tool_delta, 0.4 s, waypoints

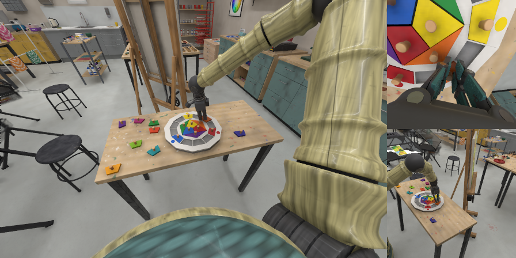R 57 497 649, 17 97 16, 3 -17 98, 13. Base. Head -21 43. Camera 1348, 0 68 73, 100 0 0

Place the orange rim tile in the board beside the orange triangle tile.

R499501503511509500487 B500500500 E501500
